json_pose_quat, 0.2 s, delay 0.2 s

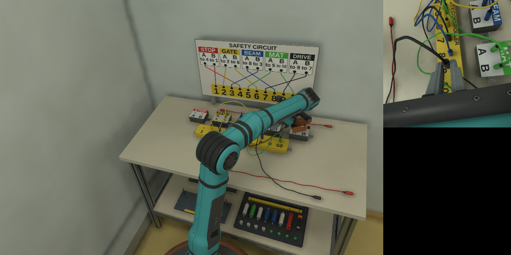R 679 -161 139, -5 61 -79, 100 9 0, 13. Base. Camera -440 -353 1150, 66 38 -66, 39 -91 -14
{"arm": {"position": [0.679, -0.161, 0.139], "rotation": [0.239, -0.639, -0.697, -0.219], "gripper": 0.013}, "base": [0.000, 0.000, 0.000]}

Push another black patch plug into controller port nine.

{"arm": {"position": [0.682, -0.165, 0.102], "rotation": [0.242, -0.665, -0.665, -0.241], "gripper": 0.000}}
